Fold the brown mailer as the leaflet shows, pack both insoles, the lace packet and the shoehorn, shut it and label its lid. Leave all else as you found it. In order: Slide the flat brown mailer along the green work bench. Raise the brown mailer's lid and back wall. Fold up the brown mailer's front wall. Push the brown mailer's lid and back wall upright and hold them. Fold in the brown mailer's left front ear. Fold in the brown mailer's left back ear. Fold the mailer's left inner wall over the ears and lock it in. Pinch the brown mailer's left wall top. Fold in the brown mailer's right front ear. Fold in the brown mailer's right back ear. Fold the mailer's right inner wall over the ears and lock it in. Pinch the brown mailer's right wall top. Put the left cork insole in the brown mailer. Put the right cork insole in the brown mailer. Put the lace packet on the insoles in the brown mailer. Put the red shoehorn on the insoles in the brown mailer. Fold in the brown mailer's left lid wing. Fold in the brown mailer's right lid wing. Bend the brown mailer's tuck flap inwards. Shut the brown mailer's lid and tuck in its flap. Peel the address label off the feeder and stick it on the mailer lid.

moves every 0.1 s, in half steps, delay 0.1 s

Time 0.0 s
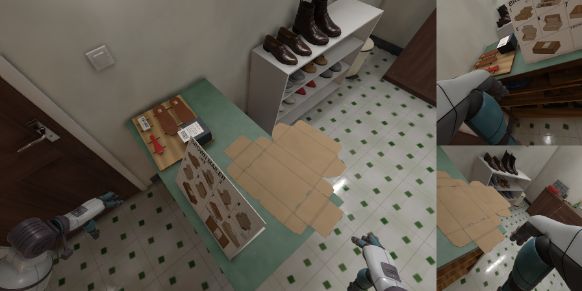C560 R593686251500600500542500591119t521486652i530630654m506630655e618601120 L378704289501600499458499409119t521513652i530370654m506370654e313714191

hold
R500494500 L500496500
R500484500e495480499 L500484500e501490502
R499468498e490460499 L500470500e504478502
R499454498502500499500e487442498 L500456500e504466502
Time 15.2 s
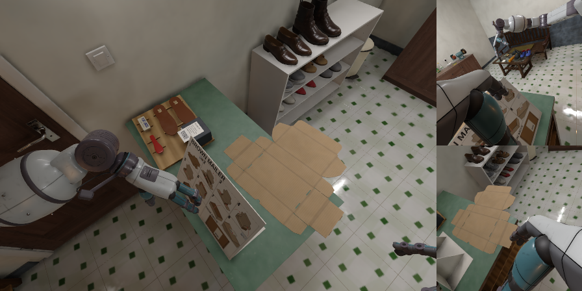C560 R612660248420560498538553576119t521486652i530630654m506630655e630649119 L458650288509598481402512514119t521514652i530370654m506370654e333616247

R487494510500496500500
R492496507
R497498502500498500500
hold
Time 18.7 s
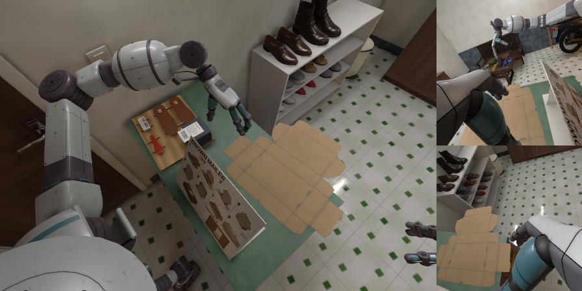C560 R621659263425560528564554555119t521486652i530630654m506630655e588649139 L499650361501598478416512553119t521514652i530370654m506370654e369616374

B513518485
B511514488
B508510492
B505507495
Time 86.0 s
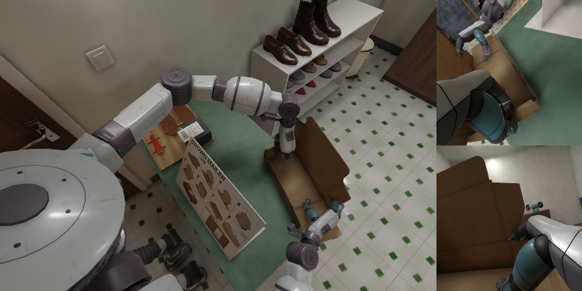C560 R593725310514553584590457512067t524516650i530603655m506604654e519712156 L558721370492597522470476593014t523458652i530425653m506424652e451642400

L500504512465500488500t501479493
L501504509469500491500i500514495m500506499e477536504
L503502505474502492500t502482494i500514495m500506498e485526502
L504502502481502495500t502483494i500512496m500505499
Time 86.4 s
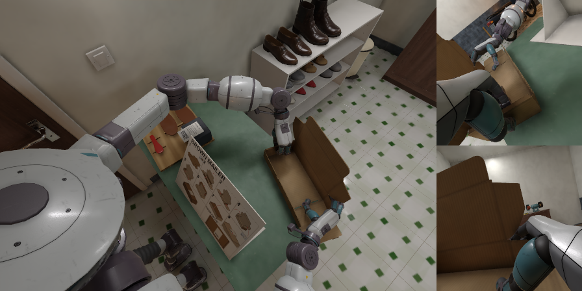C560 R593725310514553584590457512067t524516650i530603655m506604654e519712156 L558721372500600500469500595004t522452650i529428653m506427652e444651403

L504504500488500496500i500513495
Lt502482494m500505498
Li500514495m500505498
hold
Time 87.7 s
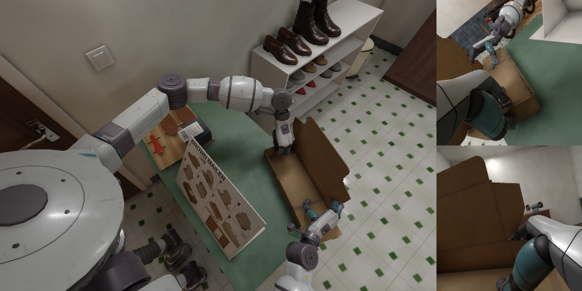C560 R593725310514553584590457512067t524516650i530603655m506604654e519712156 L558721372498600506469493595004t523453651i530429653m506428652e446649402

L503540498513500506500e510492494
L503536498512500504500e513490495
L503538501512500504500
Ri501500501 L503534501508500505500
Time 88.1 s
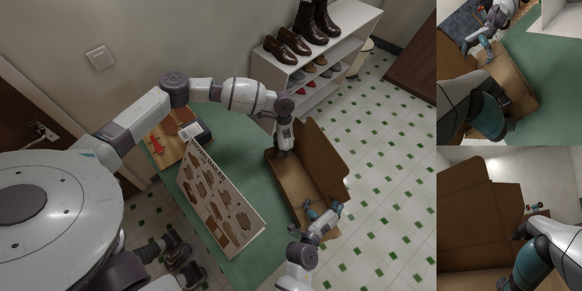C560 R593725310514553584590457512066t524516649i530602654m506604654e519712156 L558724371495599516470483594004t522454651i530430652m506429652e449646401

L503524501
L502520503496502500500
L502514503492502498500
Ri502498500 L503508505489502497500
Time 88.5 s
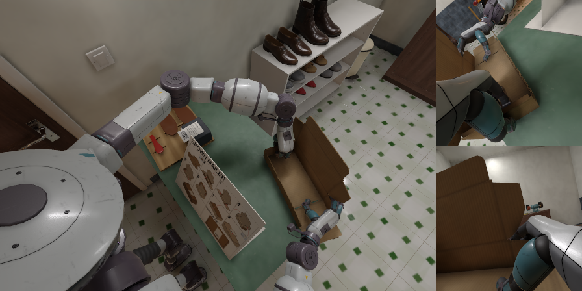C560 R593725310514553584590457512067t524516649i529604655m506604654e519712156 L558725371494598519470480593004t522455651i530431652m506429652e449645401

L502508503492500498500
hold
hold
hold
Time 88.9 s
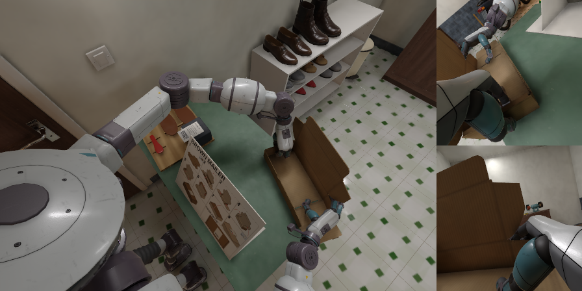C560 R593725310514553584590457512067t524516649i530603654m506604654e519712156 L558724371496599514469486594004t522454651i530430652m506429652e448647401

Re474526511
Re456542519
Re445552526
Re443552529
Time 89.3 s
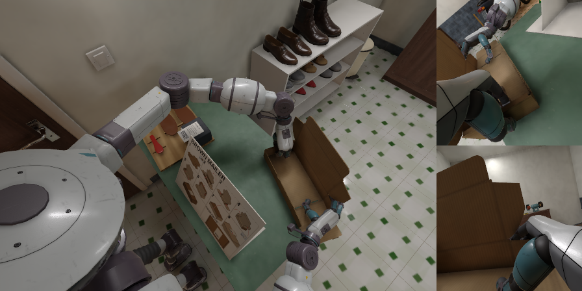C560 R593725310514553584590457512067t524516649i530603654m506604654e516715157 L558724371496599514469486594004t522454651i530430652m506429652e448647401

Re446550530
Re447548532
Ri502499501e448544534
Re449542535
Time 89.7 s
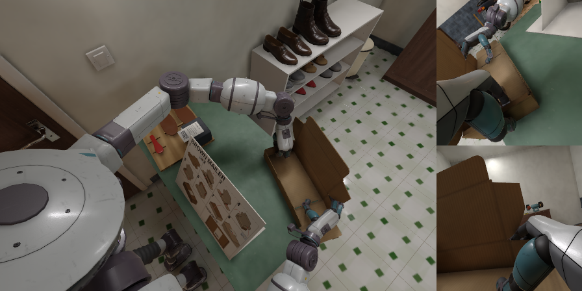C560 R593725310514553584590457512067t524516649i530603654m506604654e507723162 L558724371496599514469486594004t522454651i530430652m506429652e448647401

Re449540535
Ri501497500e453536535
Rt475487497
hold
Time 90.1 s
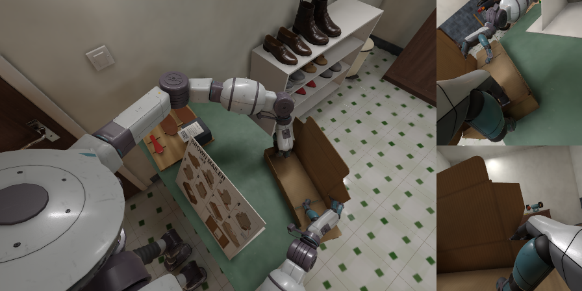C560 R593725310514553584590457512068t524516649i530604655m506604654e498731170 L558724371496599514469486594004t522454651i530430652m506429652e448647401

hold
Rt475488496
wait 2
R507516496496498493500
R512506488497498495500
R516498481496498498500
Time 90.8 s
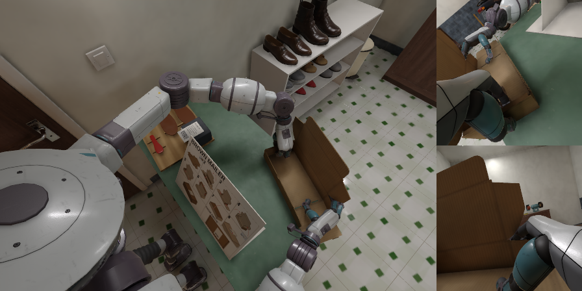C560 R593725310514553584590458512068t523516649i530603655m506604654e496732171 L558724371496599514469486594004t522454651i530430652m506429652e448647401

R521494476494496501500t478488497
R526496470486492508500t483491497
R531498463478486513500t488491498i499502500
R534498456474484518500t492494498e617382416
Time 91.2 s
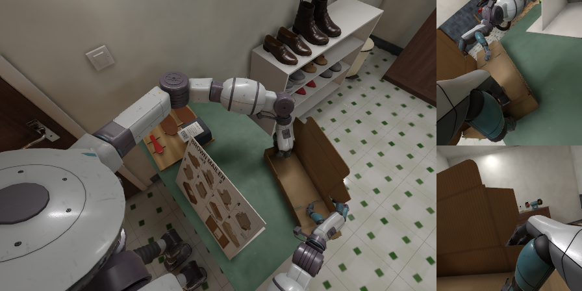C560 R596722306510556582591462514073t511509649i531601655m506604654e503727165 L558724371496599514469486594004t522454651i530430652m506428652e448647401

R530498456471484522500t502480501i499498500m500498500e615372427
R505498465468488524500t512476501i500496499m500495500e589390447
R479496473465492523500t514485503i500494500m500494500e564416466
R456500485467496522500t510499503i500495500m500495500 Lt502480493m500505498
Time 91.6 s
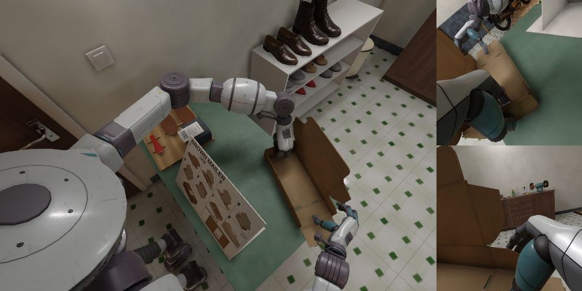C560 R600722298494570571594480528091t511490650i530600655m506602654e524705151 L558724371496599514469486594004t522454651i530430652m506429652e448647401

R450498495472498519500t505509503i500495500m500495500
R449504512480500514500t502511502i500500499m500495500
R452504529488500507500t501508501i500501500m500495500
R459508545t500508500m500496500
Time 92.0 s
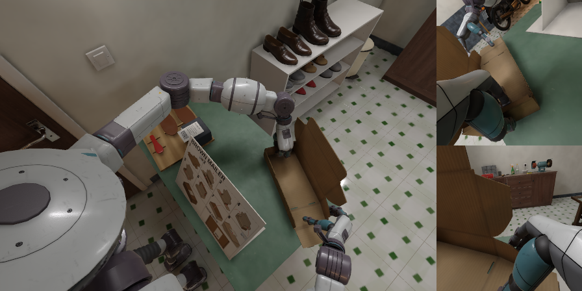C560 R591722296484581557595497531082t521493653i530596654m506595654e530699151 L558724371496599514470486594005t521454652i530430652m505428652e448647401

R472504554t500509500m500499500
R482506560t500510500i500499500
R489504560t500510500i500500499
R494506560498498501500t500511500i500501500 Lt505478492i499508497
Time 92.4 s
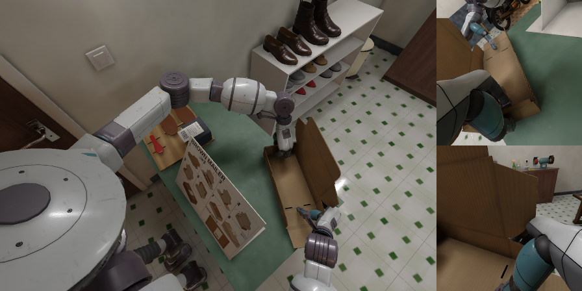C560 R584723305483582555595499530071t522504653i530598655m506593655e530705160 L558724372496599514470485594005t520455652i530432652m505428652e448647401

R495506547t499512500i500501500m500499500
R498506501t499513500m500499500
R502506445t499504500i500496500m500497499e496468442 L502508496
R509502402t499511499i500490499m500494498e489442399
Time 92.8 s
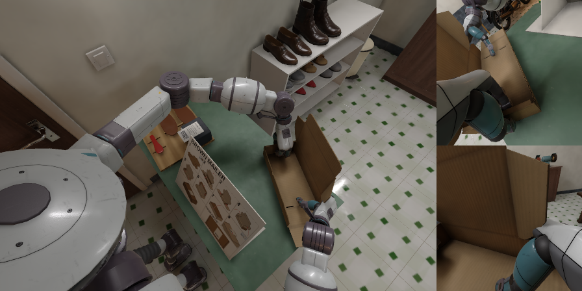C560 R583723312481581556595500531060t523516653i530599655m505595655e531709167 L558724372496599514470486594005t520456652i529432652m505428652e447647401

R511498386t499501500i500498500m500502500e483428386
R504498386e476420386
R493500395
R463500419i500501500
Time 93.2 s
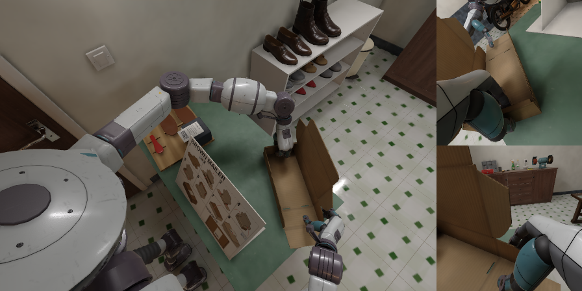C560 R585723291482582555595499531054t522521653i530595654m505595654e528696146 L558724372496599514470485594005t520455652i529432652m505427653e448647401

R436502447
R431502490
R450500525
R481502551
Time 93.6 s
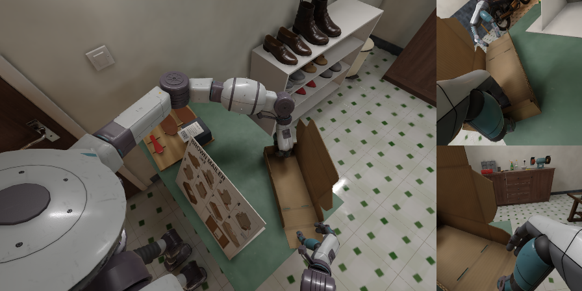C560 R575722279483582555595499531056t521520653i530597654m505596655e520687132 L558724371496599514470485594005t520455652i529432652m505427653e448647401

R509502558t500499500i500501500m500501500 Lt507478492m501507497
R537502550
R554500540m500502500
R556500539t500496500i500503500m500505500
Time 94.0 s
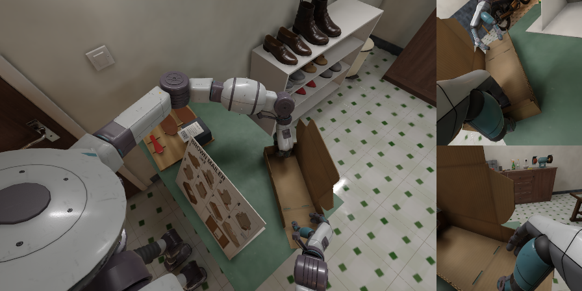C560 R575722289482582555595500531057t521519653i530597654m505596655e524696142 L558724372496599514470486594005t520455652i529431652m506427653e448647401

R545502548t500499500i500501500m500502500
R528502555t500496500i500504500m501505500
R514500559t500499500i500501500m501503500e521530562
R499500557t500496500i500504500m501506499e515528556
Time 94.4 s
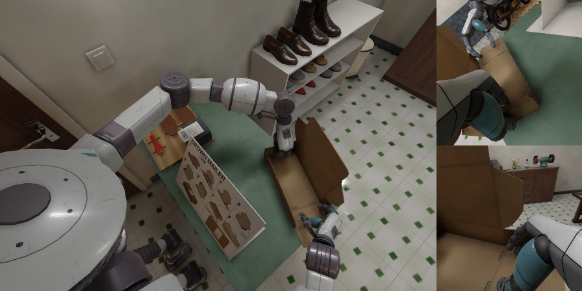C560 R584723298482582554595500531063t521517653i530599654m506600655e529701153 L558724372496599514470485594004t522454652i529430652m506428652e448647401

R488502554t500499500i500501500m500503499e507528551
R480502552t500496500i500504500m500505500e502530550
R479500550t500498500i500502500m500502500e501528548
R482500544t500495500i500505500m500505500e501524541
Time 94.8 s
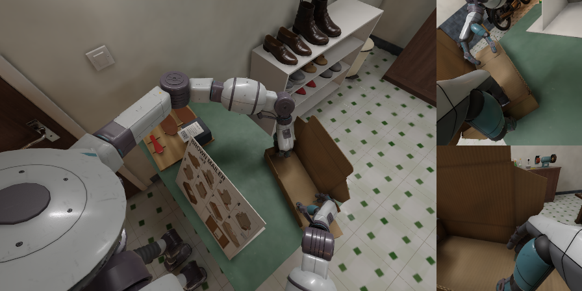C560 R582722309482582555595500531070t521514653i530602654m506605654e531707164 L558724372496599514470486594004t522454652i529430652m506429652e448647401

R486500534t500493500i500507500m500508500e501518532
R492502519t500491500i500509500m500512500e501510518
R498502501t500503500i500497500m499500500
R513498464t500504500i500495500m500495500
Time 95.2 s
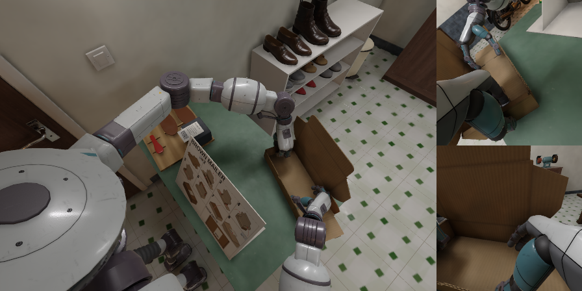C560 R579722316482582555595500531086t521506654i530611655m506614654e531711171 L558724372496599514469486594004t522454652i529430652m506429652e448647401

R526496426t500505500i500494500m500490500 Lt503480492i500511496
R538496400t500505500i500495500m500490500
R543500393503500501500t500508500i500492500m500489500e489428392
R549502391504498500500t500509500i500490500m500489500
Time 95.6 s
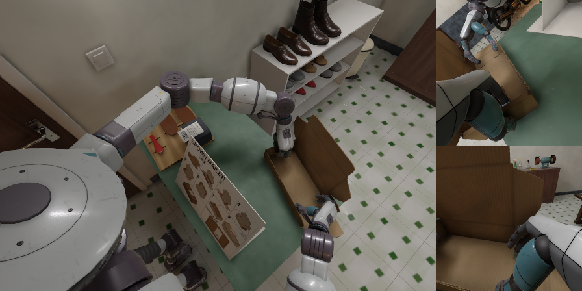C560 R583722304483582555595500531073t521512654i530604655m506605654e530704159 L558724372496599514469486594004t522454652i529430653m506429652e448647401

R552506392506496499500t500509500i500489500m500489500
R555510393509494499500t500509500i500489500m500489500
R556510394509494499500t500509500i500489500m500489500
R557510396509496499500t500510500i500490500m500489500
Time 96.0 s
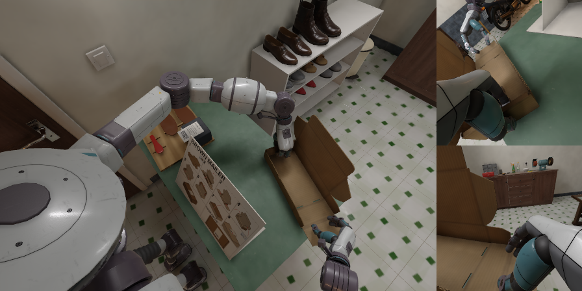C560 R593722283482580558594497533048t521523654i530591655m506591654e528687138 L558724372496599514469486594004t522454652i529429653m506429652e448647401

R554510403509496499500t500510500i500490500m500490500
R536506436t500511500i500495500m500495500
Rt500505500i500495500m500496500
R500502500500500500500t500505500
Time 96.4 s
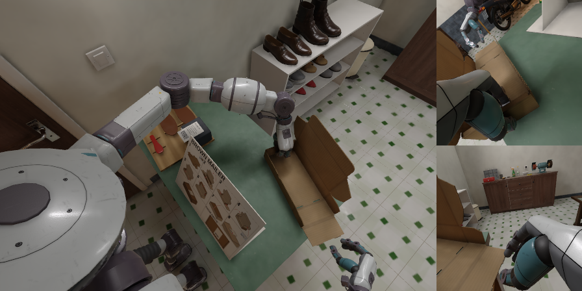C560 R603724264481576561593495536023t521535654i530579655m506578655e527667126 L558724372496599514469486594004t522454652i529430653m506429652e448647401

Rt500503499i500497500
Rt501509497i500494498m500496499
R499500503t500497500i500504500m500503500 L498506501495500499500t501490497i500506498m500502499
R497500507 L499504503486498497500t500499500i500501500m500501500
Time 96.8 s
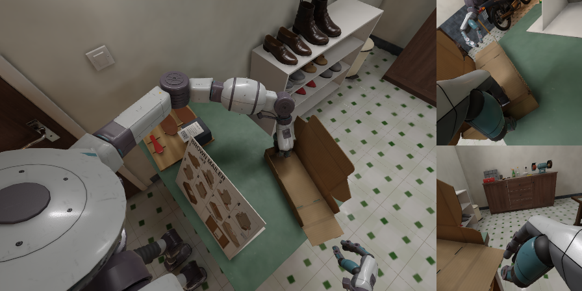C560 R603724264481576562593494536013t522542653i530574654m506576654e527667126 L558724372496599514469486594004t522454652i529429653m506429652e448647401

R496500509498502501500 L499502503483498494500t500501500i500499500m500499500
R494498510t500494500i500505500m500505500 L499502503485498495500i500499500m500499500
R494498510497500499500t500497500i500502500m500503500 Li500499500m500498500
R494498510497500499500t500495500i500505500m500505500 L500500500t500500499i500499500
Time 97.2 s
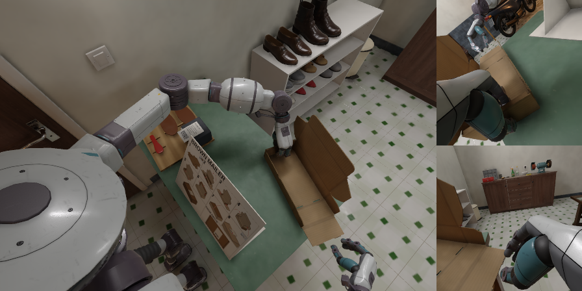C560 R602724265481577561593495535024t521536653i530580655m506580654e527669126 L558724372498600505468495595008t522456652i529428653m506428652e445650402

R494498510t500498500i500501500m500501500 L500492500t500505500i500494500m500495500
R494498510498500501500t500496500i500504500m500504500 L498478501497500499500t500512501i500487501m500490501
R494498510497500499500t500498500i500502500m500502500 L496456505t500516501i500485501m500487501
R494498510t500495500i500505500m500505500 L494438506497500499500t500511501i500490501m500491502e488470512
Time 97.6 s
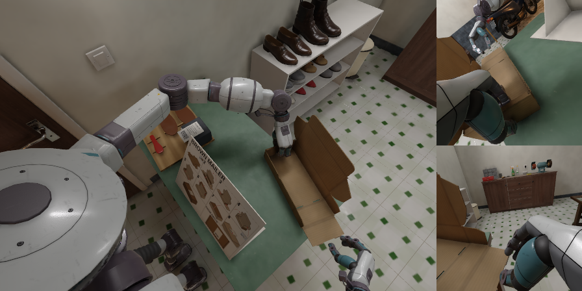C560 R601723267481578560593496535032t521532653i530584655m506584655e527671127 L558723372499600503468496595019t522461652i530421653m506422653e445650402

R493498509497500499500t500498500i500502500m500502500 L491430512496500498500i500497501m500495501e488464514
R495498508t500495500i500504500m500504500 L489438521495500499500
R494498510498502501500t500498500i500502500m500502500 L488462526
R496498512498502501500t500495500i500505500m500504500 L491490524
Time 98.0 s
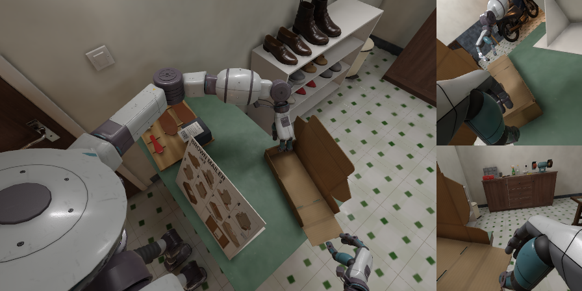C560 R600723269481579559593496535040t521528653i530588655m506588655e527673129 L557710374500600501468499595040t522472653i530412655m506412654e441644405

R496498512t500498500i500502500m500502500 L496512516
R496498509497500499500t500495500i500504500m500504500 L498524508
R493498509t500498500i500501500m500502500 L499528503
R493498509497500499500t500495500i500504500m500505500 L498530501
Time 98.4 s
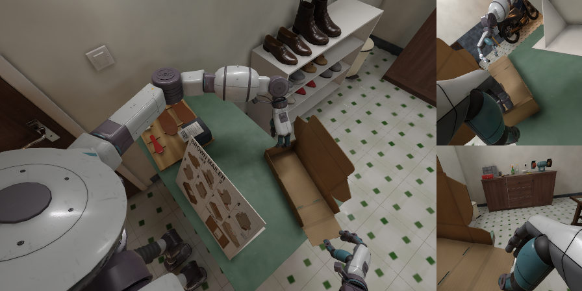C560 R599722271482579558594496535048t521524653i530592655m506592655e527676130 L555710377500600500468500595039t522472653i530412655m506413653e440645405

R494500510t500498500i500502500m500502500 Lt500501500i500498500m499497502
R497500514498500501500t501495500i500505500m500504500 L501520502m499496503
R499500514498500501500t501498500i500502500m500501500 L503502498t500503500i501494500m500492503e504488500
R498500513t500496500i500504500m500504500 L507482489t500502500i501494500m500491504e509478499
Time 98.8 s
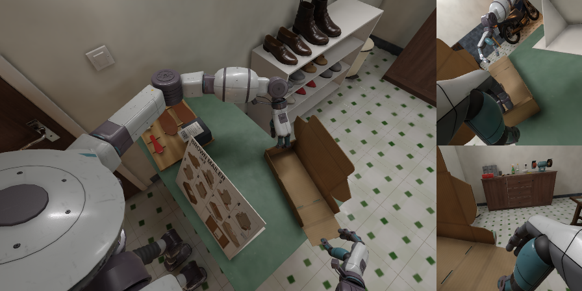C560 R598722273482580557594497535056t521520653i530596655m506596655e528677131 L555711377501600499468501595039t522473653i529413654m506414652e440646405

R496498509497502499500t500498500i500501500m500502500 L519472465504496502500t500503500m500490503e516478495
R493496509t500495500i500505500m500505500 L534476433503492501500t500505500i500495500m500492501e528486488
R493496509497500499500t500498500i500502500m500502500 L546490410500488500500t500503500i500498500m500499499e538492482
R496500509498500501500t500496500i500505500m500504500 L551504402500488500500t500505500i499496500m500498499e547500477
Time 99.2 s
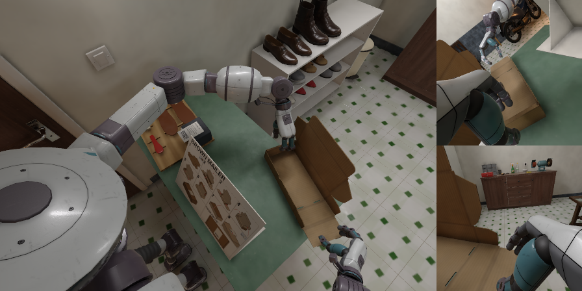C560 R597721275482581556594497534064t521516653i530600655m506600655e528679133 L559707371500600500465500594051t521477653i530406654m506404656e443643404

R496500509498500501500t500498500i500502500m500502500 L551524414500490500500t500503500i500499500m500500499e546510472
R494500510498500501500t500495500i500504500m500505500 L548550432500494500500t500505500i500495500m500496499e546526468
R494496510497500499500t500498500i500502500m500502500 L541570455499496498500t500506500i500494500m500495500e540534469
R494498510t500495500i500504500m500504500 L530580473
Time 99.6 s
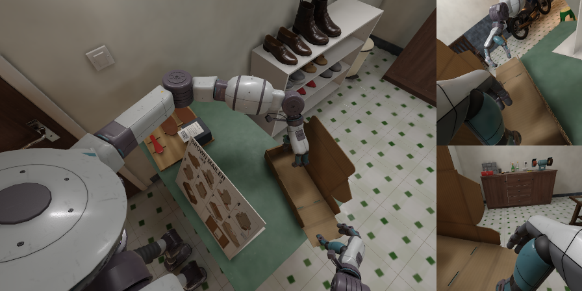C560 R596721277482582555594498534072t521512653i530604655m505604655e529681135 L569711353499600501459499591058t521481653i530403654m506402654e453644399

R494496510497500499500t500498500i500502500m500502500 L521574488
R493498511t500495500i500505500m500505500 L510562497
R494498510498502501500t500498500i500502500m500502500 L503548498
R494498510498502501500t500495500i499505500m500505500 L500542500e503518493
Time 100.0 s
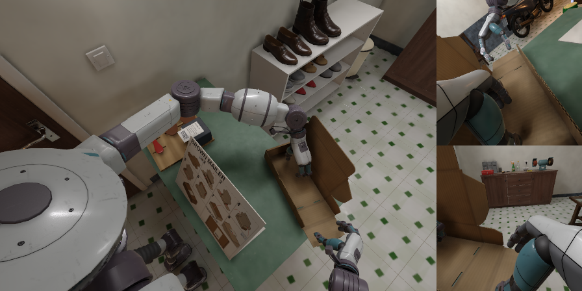C560 R595721279482583553594498534080t521508653i530608655m505608655e530683136 L574725349499600500458500591068t521486653i530398654m506398655e458653394

R494498510497500499500t500497500i499502500m500502500 L500534500
R494500510497500499500t500494500i500505500m500505500 L499534503
R500502512t500497500i500503500m500503500
R501502513498500501500t500495500i500505500m500505500 Li500499501m500498501
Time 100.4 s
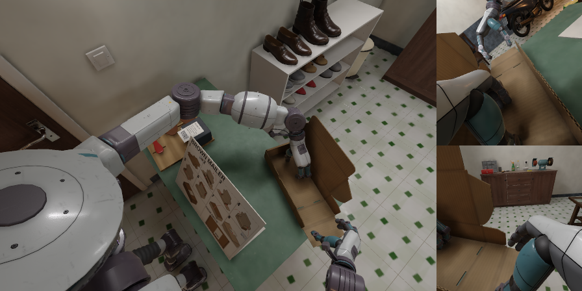C560 R593720281483583552594499533089t521503653i530613655m505613655e530684138 L574728349500600500458500591068t521487653i530398654m506399654e459654393

R500500512t500497500
R498500513497500499500t500495500i500505500m500505500 Lm500497501
R498500513 Lt500498501
R498502513497502502500t500495500i500505500m501506500
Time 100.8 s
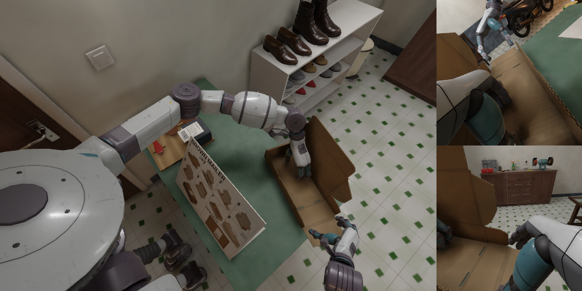C560 R592719283483584551594499533100t521498653i530618655m505618655e531686140 L574728349500600500458500591068t521487653i530398655m506399654e459654393

R501502509t500493499i500505500m501507500
R502502508498500501500t501491498i500509498m500510499 Lm499496500
Rt501490497i500510497m500510498 Lt500498500i500498500
Rt500487495i500511495m500511496
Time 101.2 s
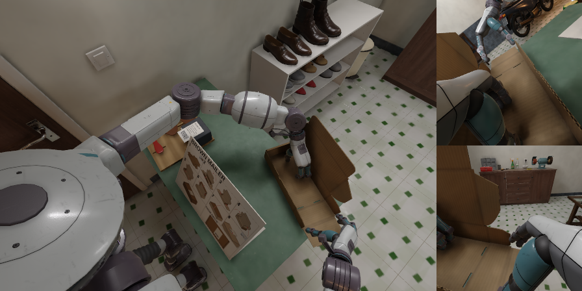C560 R591719284483585550595500532117t521490652i530626654m506627655e531687142 L574728349500600500458500591068t521487653i530398655m506398654e459654393

Rt500488494i500512493m500511494
Rt500490493i500513492m500511493 Lm500499501
Rt500490493i500511492m500511492
R505504501t499489493i500510492m500510492
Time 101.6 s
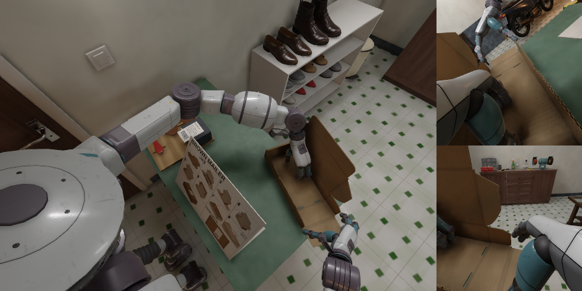C560 R591719284483585550595500533119t522475646i530641647m506641648e531687142 L574728349500600500458500591069t521487653i530398654m505396654e459654393

Rt500490492i500509491m500510491 Lm500500501
Rt500490491i500510491m500510491 Lt500497500i499498501
Rt500492492i500509492m500509492
Rt500495495
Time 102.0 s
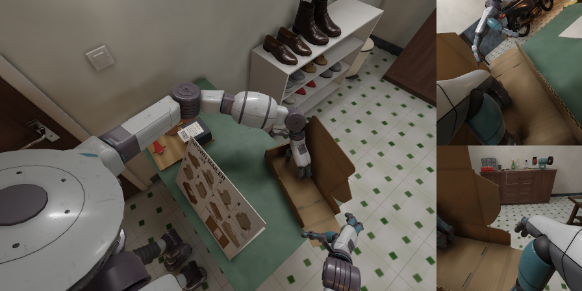C560 R592719284483585550595500533119t521461636i530654636m506654637e531687142 L574728349500600500458500591069t522487653i530398655m506397654e459654393

Rt500497497
Lm501501500
R503504505
R500510523
R495516543503500501500t500502501i500498501m500499501 Li500497500
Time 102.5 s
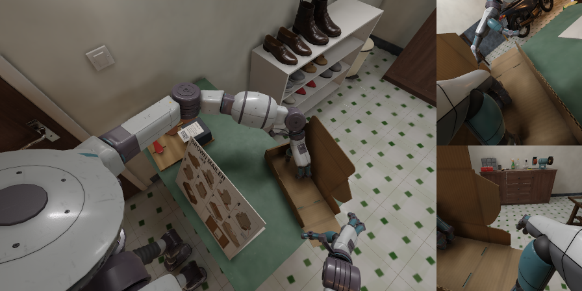C560 R591719284483585550595500533119t521456630i530660631m506660632e532687142 L574728349500600500458501591069t521487653i530398655m506397655e459654393

R495518550i500497502
R496514540503500501500t500501501i500498502
R500508523503500501500t500504503i500496504m500495504
Rt500503502i500499500m500499500 Lt500496501m499501501
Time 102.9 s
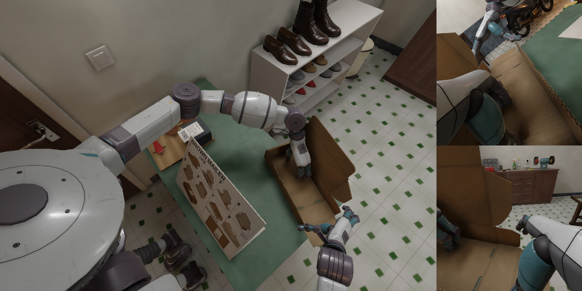C560 R590721292483584552594499533119t521458631i530657633m506659633e532695149 L574728349500600500458500591069t522487653i530398655m506397655e459654393

R504504500503500501500t501508506i500495502m500497501
R504504500504500502500t501506504i500497501
R505504501t501502502i500500501m500499501 Lt500496500m499502500
R505504501t500501501i500501500 Li500496500
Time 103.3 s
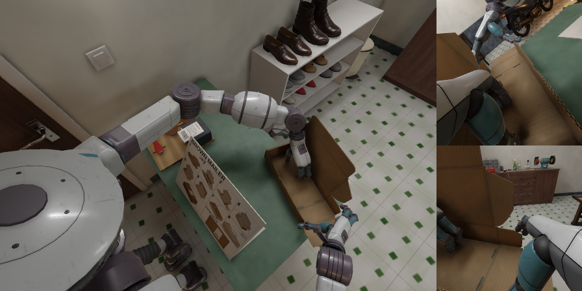C560 R589721293482583553594500533119t521463635i530653635m506655635e531695149 L574728349500600500458500591069t521487654i530398655m506397655e459654393

R505504501m500500501
R504502502503500501500t500502501i500499501m500499501
Rt500502501i500499501m500499501
Rm500499501 Li500496500
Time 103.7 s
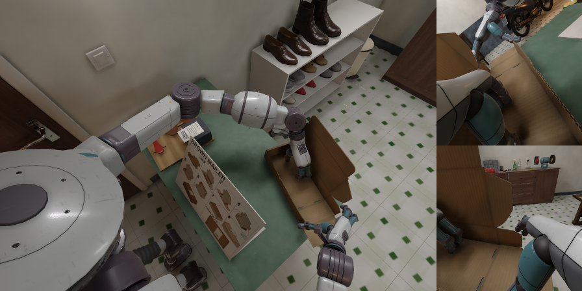C560 R590721293481582554594500533119t521463636i530654635m506655636e531695149 L574728349500600500458500591068t521487654i530398655m506397654e459654393

Ri500499501m500499501
Rt500501501
Ri500499501 Lt500496499
Rt500502501m500499501 Lm500501500
hold
